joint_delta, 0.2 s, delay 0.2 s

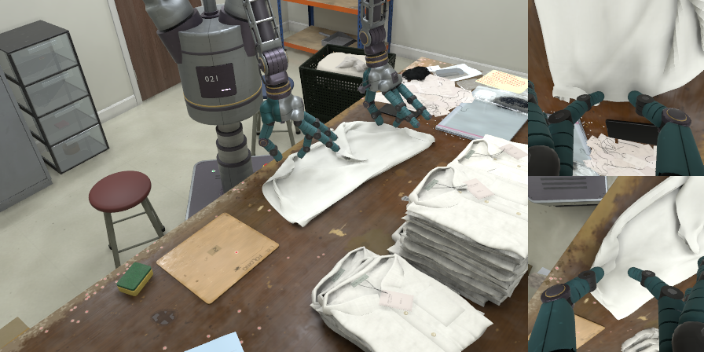R joints -54 74 -23 96 26 23 -68, 541 267 858, 4 7 -100, 3 100 7, 52, tips 0 -41 232, 37 164 206, 0 39 235, -37 164 207. L joints 49 42 -22 123 -35 -19 13, 294 674 802, 19 17 -97, -75 -62 -25, 52, tips 0 42 232, 37 -164 206, 0 -39 234, -37 -164 207. Torso joints 229. Camera 1999 247 1851, -80 -4 -60, 2 99 -10

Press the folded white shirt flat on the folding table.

R528488522530559430554500t500500500i500500500m500500500r500500500 L500502499501501494498502t500502501i500500500m500500500r500501500
